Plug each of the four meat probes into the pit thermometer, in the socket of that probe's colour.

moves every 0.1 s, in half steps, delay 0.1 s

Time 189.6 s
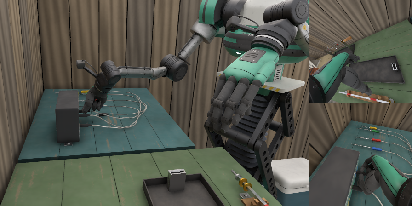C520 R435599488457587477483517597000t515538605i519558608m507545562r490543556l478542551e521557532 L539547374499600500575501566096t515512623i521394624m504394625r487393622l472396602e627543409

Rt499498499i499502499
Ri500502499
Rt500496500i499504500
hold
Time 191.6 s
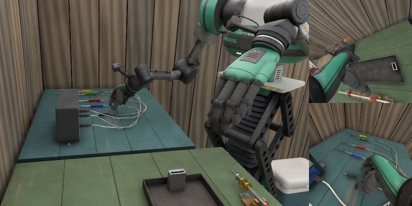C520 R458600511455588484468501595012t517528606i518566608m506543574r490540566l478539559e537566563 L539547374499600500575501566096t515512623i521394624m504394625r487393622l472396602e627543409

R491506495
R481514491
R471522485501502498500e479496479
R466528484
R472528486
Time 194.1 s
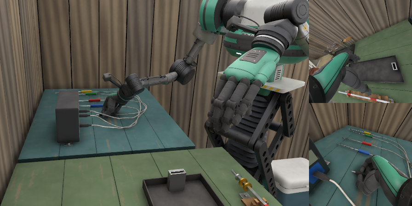C520 R450609508456588485469500595000t518535605i519556607m506543571r490540562l479539556e533566556 L539547374499600500575501566096t515512623i521394624m504394625r487393622l472396602e627544409

Rt500507497m500500497r500500497l500501498
hold
Ri501493497m500500497r500501497l500501498
R502500501
R502492501m500500497l500501498
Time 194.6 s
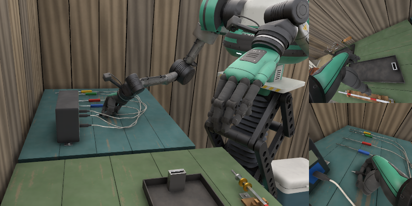C520 R450608508456588485469500595000t518535606i519556607m506543566r491540558l479541553e533566556 L539547374499600500575501566096t515512623i521394624m504394625r487393622l472396602e627544409

R500478497r499501499l500501498
R499458492t501505498i501496498m500501498r499501499
R500444479t501503499i501498499r499501499
R500438463m500501500r500502500l500500501
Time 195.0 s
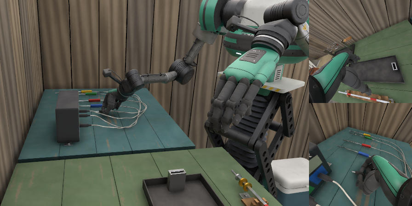C520 R451603507456588485469500595000t518535606i519556608m506544564r490541557l478542551e532565556 L539547374499600500575501566096t515512623i521394624m504394625r487393622l472396602e627544409

R500446439497504500500i500497498r500501501
R503462418494506498500m500500501e478486428
R506482402493508496500e481482412
R505492393490508496500e486478406
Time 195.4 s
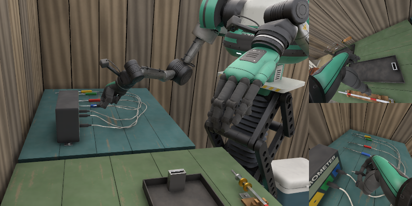C520 R451594494456588484471503596001t518535606i518557608m506544564r490542557l478542552e529564546 L539547374499600500575501566096t515512623i521394624m504394625r487393622l472396602e627543409

R506504402491508498500l501499500
R500510421494504498500
R496516444496502499500t500504498i501496498
R493520459
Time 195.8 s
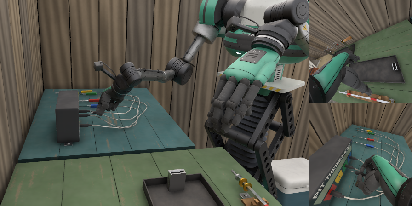C520 R451595475457588482476508597001t518535606i518557608m506544564r490542558l479541552e526559529 L539547374499600500575501566096t515512623i521394624m504394625r487393622l472396602e627543409

R494520471r500500499l500501500
R496516480t500503499i500497498
R498508487
Rr500500501
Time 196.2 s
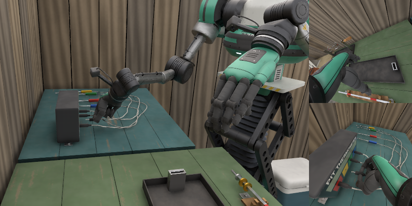C520 R450599470457588481476509597001t517535606i518557608m506544564r490542557l478542552e526556523 L539547374499600500575501566096t515512623i521394624m504394625r487393622l472396602e627543409

Rl500499501
R500500503
hold
hold
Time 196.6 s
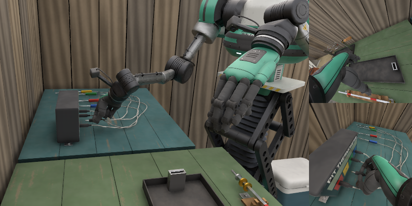C520 R450599469457588481476509597001t517535606i518557608m506544564r490542558l478541553e526556522 L539547374499600500575501566096t515512623i521394624m504394625r487393622l472396602e627543409

hold
R491498498500506500500
R483498496500512500500
R480496493500512500500
R481498494
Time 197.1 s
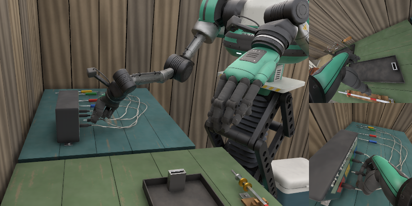C520 R447599469456588484481509598001t517535606i518557608m506544564r490542558l478541553e525554520 L539547374499600500575501566096t515512623i521394624m504394625r487393622l472396602e627543409

R484498494
R485498495500502500500
hold
hold
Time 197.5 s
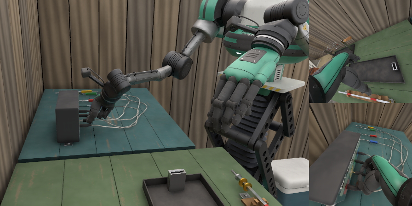C520 R444599468455588485483509598001t517535606i518557608m506544564r490542558l478541553e523551516 L539547374499600500575501566096t515512623i521394624m504394625r487393622l472396602e627543409

hold
hold
R499500502t502507497i501493497m500500502l501500500
Rt502512494i502489494m500500501
R496500499t503515492i503486492r500500499l501500499
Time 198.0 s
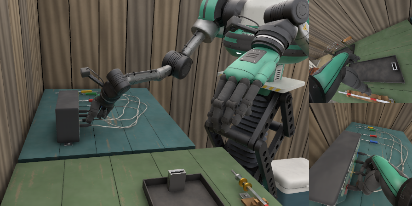C520 R444599468455588485483509598001t517535606i519557608m506544565r490542558l478541553e522550516 L539547374499600500575501566096t515512623i521394624m504394625r487393622l472396602e627543409

R493500496m500501498l500501499
R488498495t503517490i504484490r500501498
R485498495t503520488i504482488l500501499
R484498494t504523485i505479485m500500499
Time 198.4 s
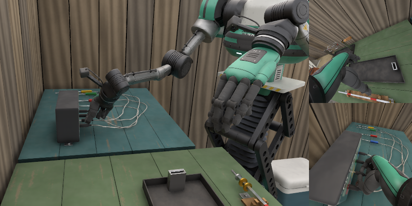C520 R443599468455588485483508598000t518535606i519556608m506545564r490542557l478542552e522549515 L539547374499600500575501566096t515512623i521394624m504394625r487393622l472396602e627543409

R484498494t505525482i506477481
R481498491t505527479i507475478
R481498491t506529477i508473475
R482498493
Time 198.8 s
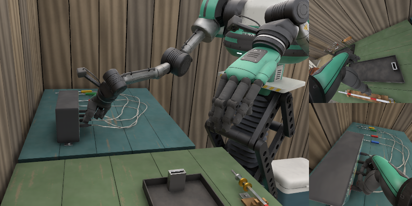C520 R441599467455588485484508598000t517536606i518557608m506545563r490543556l478542551e521547513 L539547374499600500575501566096t515512623i521394624m504394625r487393622l472396602e627543409

R482498493t506528479
Ri508471475
hold
hold
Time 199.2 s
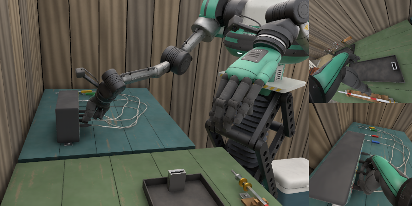C520 R441599467455588485484509598000t515539605i518559608m506545563r490543556l478542551e520545512 L540547374499600500575501566096t515512623i521394624m504394625r487393622l472396602e627543409

R494500500
R503500503t506520485i506475483
Rt502508496i502490496
R503500500t499500499i500501500
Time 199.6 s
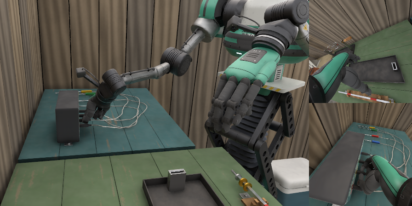C520 R441599467455588485483509598000t516539605i518559608m506545563r490543556l478542551e521547513 L539547374499600500575501566096t515512623i521394624m504394625r487393622l472396602e627543409

R502500501t499499499
Rt499499499i499503500
Rt500498500i500502500
Rt500496500i500504500
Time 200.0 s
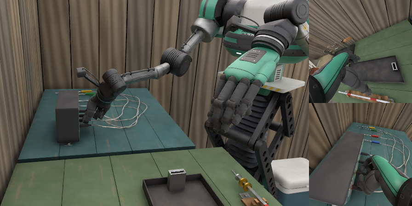C520 R441598467455588485483509598001t515537605i518561608m506545563r490543556l478542551e521547513 L539547374499600500575501566096t515512623i521394624m504394625r487393622l472396602e627543409

Ri500504500
Rt499496500i499504500
Rt499496501
R501502498t499496501
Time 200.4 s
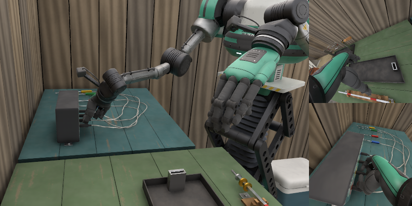C520 R441598467455588485483509598004t515536603i518564608m506545563r490543556l478542551e521547513 L539547374499600500575501566096t515512623i521394624m504394625r487393622l472396602e627543409

R504496501i499503501
R509486502t500490503i499507501m500499503r500499502l500499501
R520468507498500499500t501489503i499506500m500500506r500498504l500498505
R531454513t502494502i500503499m500500506r500499503l500499503
R551452526494500498500t502500500i501497499m500500506r500499507l501498504
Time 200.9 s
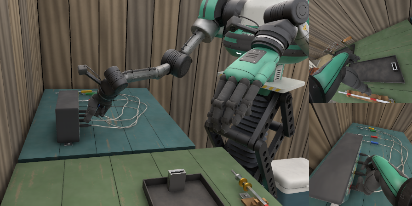C520 R443595467456588484483509598015t515527606i517569608m506544566r490542558l478541553e522549515 L539547374499600500575501566096t515512623i521394624m504394625r487393622l472396602e627543409

R569454536490500496500m500499505r500499505l501498503e528550559
R580458543485500495500t501502500i500497500m500499504r500499505
R580462543485500495500l500500502
R565472532488502495500e550536528
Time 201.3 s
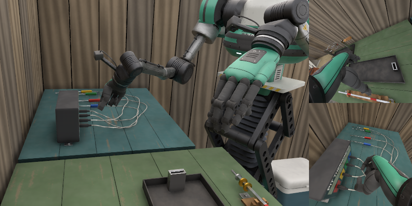C520 R456586473457588478483516597013t517527606i518567607m506543573r490540565l479538557e527558526 L539547374499600500575501566096t515512623i521394624m504394625r487393622l472396602e627543409

R544480522493502496500m500500501l500500501e553526503
R523492510l500500501e536514492
R507498504
hold
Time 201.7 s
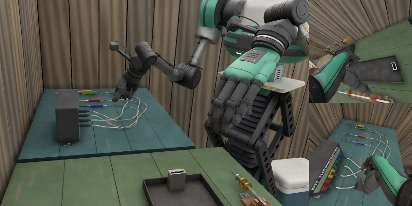C520 R466581477459587473484523596012t518528606i517567608m506543574r490540566l478539559e536564529 L539547374499600500575501566096t515512623i521394624m504394625r487393622l472396602e627543409

hold
hold
hold
hold
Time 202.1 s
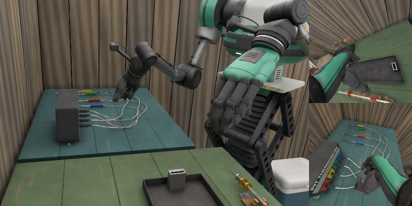C520 R466582478459587473484522596012t518528606i517567608m506543574r490540566l478539559e537564529 L539547374499600500575501566096t515512623i521394624m504394625r487393622l472396602e627543409

hold
hold
hold
hold
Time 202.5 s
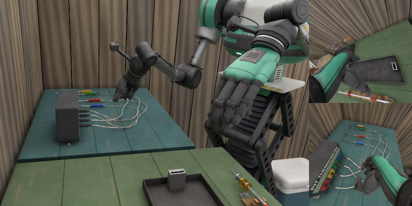C520 R466582478459587473484522596012t518528606i517567608m506543574r490540566l478539559e536564529 L539547374499600500575501566096t515512623i521394624m504394625r487393622l472396602e627543409

hold
hold
hold
hold
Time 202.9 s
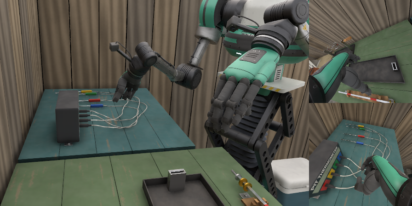C520 R466582478459587473484522596012t518528606i517567608m506543574r490540566l478539559e536564529 L539547374499600500575501566096t515512623i521394624m504394625r487393622l472396602e627543409

done
